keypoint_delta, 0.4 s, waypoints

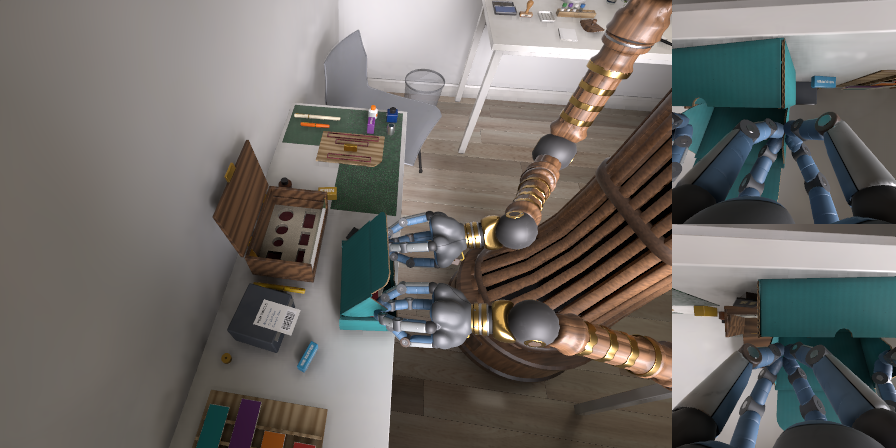R 112 727 439, -94 34 8, -30 -66 -68, 4, tips 0 -12 181, 10 1 180, -3 12 181, -14 -1 180. L 85 719 270, -92 33 21, 7 67 -74, 6, tips 0 13 174, 8 -3 176, -2 -13 177, -11 2 176. Base. Camera 831, -2 82 57, 100 2 0

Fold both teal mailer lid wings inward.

R502500513496498480501504485t500505496i496498496m500493495r509501496 L497506486504498523507507514t500495497i481504487m502521487r515495491 B500500500
